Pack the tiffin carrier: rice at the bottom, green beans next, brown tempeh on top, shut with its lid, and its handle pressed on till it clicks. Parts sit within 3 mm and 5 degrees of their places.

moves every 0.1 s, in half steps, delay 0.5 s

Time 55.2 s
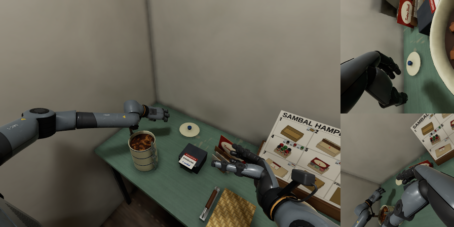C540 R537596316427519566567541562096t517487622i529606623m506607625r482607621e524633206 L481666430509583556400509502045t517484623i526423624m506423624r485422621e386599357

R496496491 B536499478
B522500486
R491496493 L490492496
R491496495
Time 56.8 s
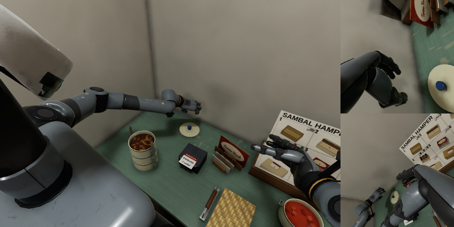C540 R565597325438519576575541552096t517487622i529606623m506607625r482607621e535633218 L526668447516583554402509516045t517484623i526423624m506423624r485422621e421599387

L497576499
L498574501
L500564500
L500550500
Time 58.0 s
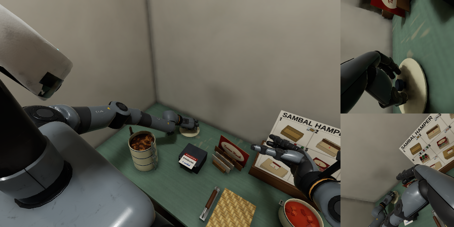C540 R565597325438519576575541551096t517487622i529606623m506607625r482607621e535633218 L526701446517582554402509517045t517484623i526423624m506423624r485422621e442610377

hold
L500500500
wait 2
Lt500497500i500502500m500502500r500502500
Lt500495500i500505500m500504500r500505500
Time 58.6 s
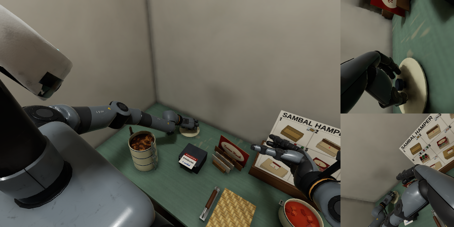C540 R565597325438519576575541551096t517487622i529606623m506607625r482607621e535633218 L525702447517582554402509516045t517484623i526423624m506423624r485422621e442610377

Lm500504500
Lt500496500i500504500m500504500r500505500
Lt500497500i500504500m500504500r500505500
Lt500497500i500504500m500504500r500505500
Lt500497500i500504500m500504500r500504500
Lt500497500i500504500m500504500r500504500
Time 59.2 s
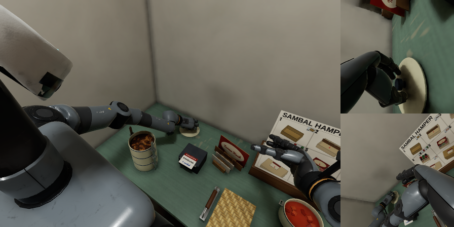C540 R565597325438519576575541551096t517487622i529606623m506607625r482607621e535633218 L525701447517582554402509516037t517480623i526427624m506426624r485426621e442610377

Lt500497500i500504500m500504500r500504500
Lt500497500i500504500m500504500r500504500
Lt500496500i500504500m500504500r500504500
Lt500501500i500502500m500499500r500504500
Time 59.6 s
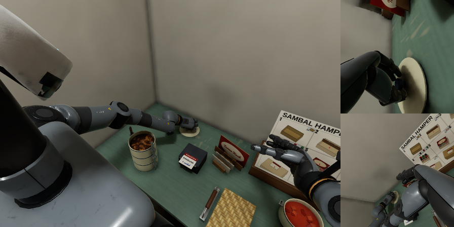C540 R565597325438519576575541551096t517487622i529606623m506607625r482607621e535633218 L525701447517582554402509516030t517477623i526431624m506431624r486432621e442610377

Lt501488497i500506498m500503499
Lt502475492i499512495m500506497r500502500
Lt504466486i499518493m500510496
Lt503473490i499515495m500508497
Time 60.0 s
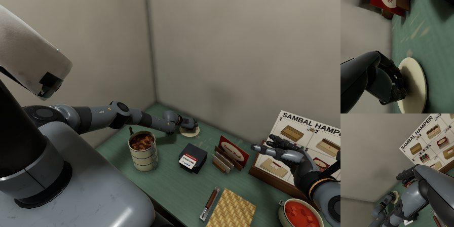C540 R565597325438519576575541551096t517487622i529606623m506607625r482607621e535633218 L525701446517582554402509516023t517475624i525435625m506435625r486437621e442610377

Li499516495m500509497r500501500
Lt504473491i499517495
Lt504473490i499518494m500510497
hold
L499494496t504471489i498519493m500510496
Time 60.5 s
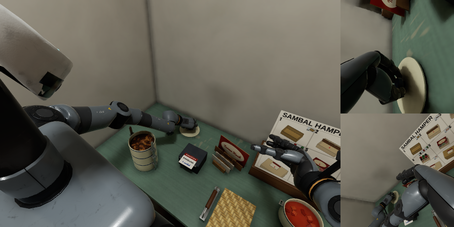C540 R565597326438519576575541551096t517487622i529606623m506607625r482607621e535633218 L525701447517582554402509516020t516471623i525435624m506435624r486439621e442610377

L499480496m500511496
L500462500501498502500t504470488
L500446500500496500500t505470488i498520493
L497430499500494500500
L496418495500492500500
L494408491500490500500
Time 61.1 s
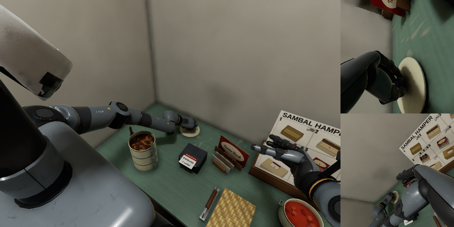C540 R565597325438519576575541551096t517487622i529606623m506607625r482607621e535633218 L525701446517583554402509516020t516471623i525435625m506435625r486440621e438611378

L489402487500486500500
L484400481500484500500
L476404473500484500500
L467410466500482500500
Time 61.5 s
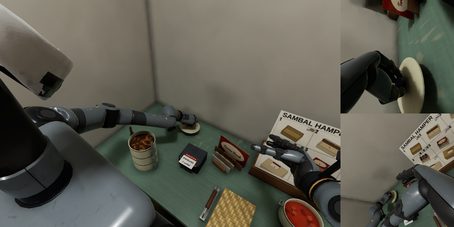C540 R565597326438519576575541552096t517487622i529606623m506607625r482607621e535633218 L525690446514583554401508513019t516471623i525435625m506435625r486440621e429613379

L460418458500482500500
L450428449500482500500
L441438444498482501500
L433452440498484501500
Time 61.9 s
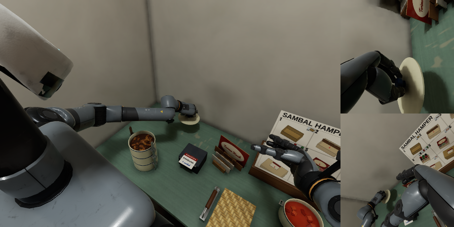C540 R565597326438519576575541552096t517487622i529606623m506607625r482607621e535633218 L522666442508582556400508502019t516471623i525435625m506435625r486440621e413611381

L428464438498484501500
L424476440498482501500
L422486440498482501500
L425494446499486503500t507470488i498521492m500511495
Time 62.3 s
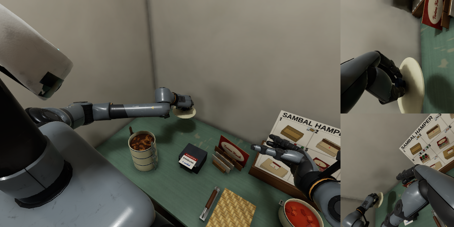C540 R565597326438519576575541552096t517487622i529606623m506607625r482607621e535633218 L511648433500582557401509488019t516471623i525435625m506435625r486440621e400610380

L433498456497488503500
L445502464496490501500
L456506470498492501500
L467506481
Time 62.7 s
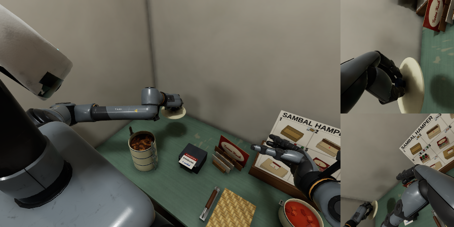C540 R565597325438519576575541552096t517487622i529606623m506607625r482607621e535633218 L495640420494582557404509475019t516471623i525435625m506435625r486440621e384608374

L478504487499498503500
L489502494
hold
hold
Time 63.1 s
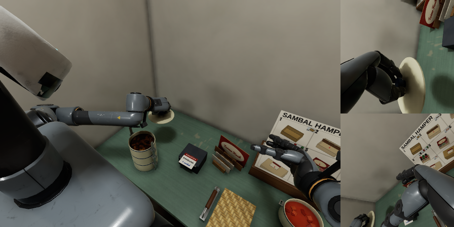C540 R565597325438519576575541552096t517487622i529606623m506607625r482607621e535633218 L481638411489582556406509467019t517471623i525435625m506436624r486440621e373604369

hold
hold
L499500498 B496500500
B484500500
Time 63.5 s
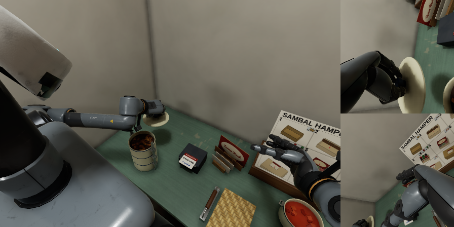C540 R565597325438519576575541552096t517487622i529606623m506607625r482607621e535633218 L477639408487582555406508466019t518471623i525435625m506436624r486440621e371603367

B468500501
B456500504
B451499505
B453499505
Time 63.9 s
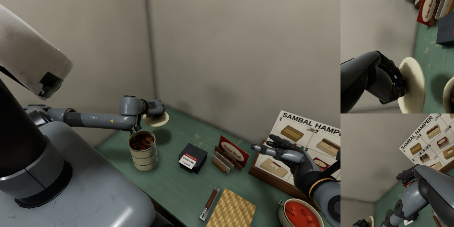C540 R565597325438519576575541551096t517487622i529606623m506607625r482607621e534633217 L477639408487582555406508466019t518471623i525435625m506436624r486440621e371603367

Lt504470488m500509497 B462499503
B477499501
hold
hold
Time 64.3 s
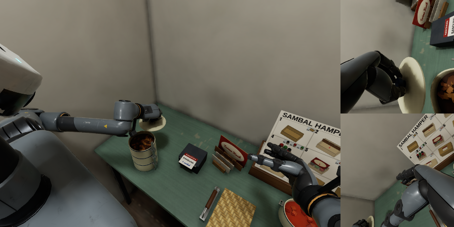C540 R556597313438519576575541551096t517487622i529606623m506607625r482607621e523633204 L468639397487583555406507466019t518471623i525435625m506436624r486440621e360603354

hold
hold
hold
hold
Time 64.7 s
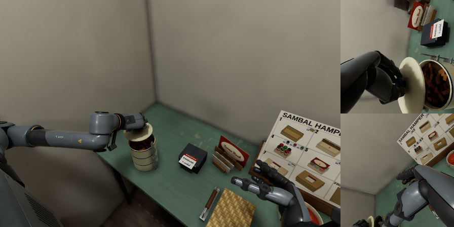C540 R545596302437519576575541552096t517487622i529606623m506607625r482607621e517633196 L457638385487582555407508465019t517471623i525435625m506436624r486440621e352603344

hold
hold
hold
hold
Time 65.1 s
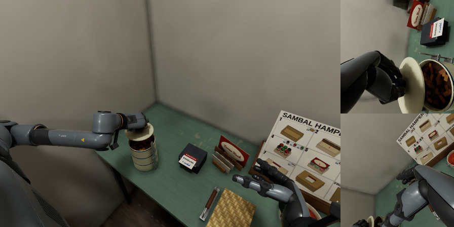C540 R547597304437519575575541552096t517487622i529606623m506607625r482607621e517633196 L458639386486583555406508465019t517471623i525435625m506436624r486440621e352603345

L499498496501500497500 B500500500
L499500496504500494500
L499512498504500494500
L500524500504500494500
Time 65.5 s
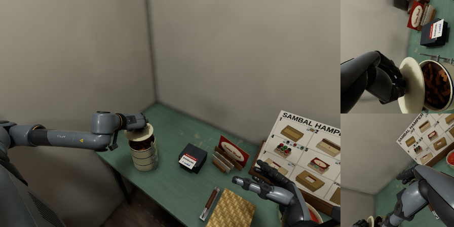C540 R547597303438519576575541552096t517487622i529606623m506607625r482607621e517633196 L458639386487582555406508466019t517471623i525435625m506436624r486440621e353603345

L500538500504500494500
L498544501504500494500
L497544499
L499538498
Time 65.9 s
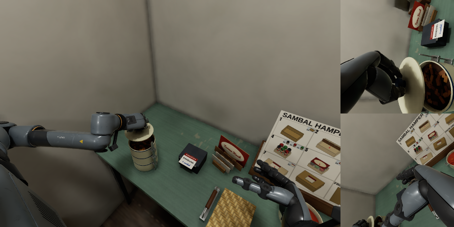C540 R547597303438519576575541552096t517487622i529606623m506607625r482607621e517633196 L458639386489582556407511466019t517471623i525435625m506436624r486440621e352604343

L502528499
L500518500
L500508500
L500502500
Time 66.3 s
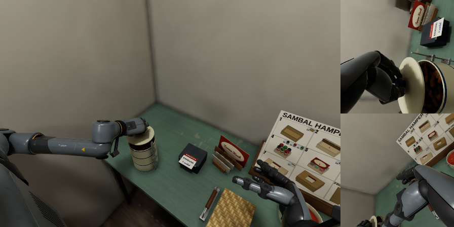C540 R547597303438519576575541552096t517487622i529606623m506607625r482607621e517633196 L458648386492581559407516466019t517471623i525435625m506436624r486440621e351610339

hold
hold
hold
hold
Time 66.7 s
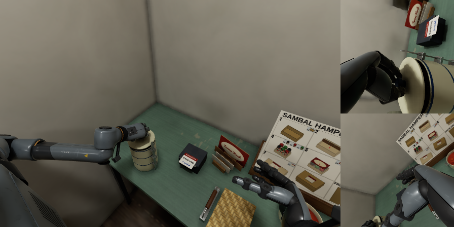C540 R547597303438519576575541552096t517487622i529606623m506607625r482607621e517633196 L458654386492581559407516466019t517471623i525435625m506436624r486440621e351612337

L500498500
hold
L500498500
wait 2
L500500500501500502500
L501504497503500503500
L501508497503500503500
L502510499
L502510499
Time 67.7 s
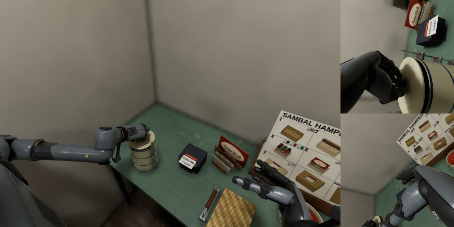C540 R547597303438519576575541552096t517487622i529606623m506607625r482607621e517633196 L458654386492581559407516466019t517471623i525435625m506436624r486440621e351612337

L500510500
L499510498
L499510498
L499508498
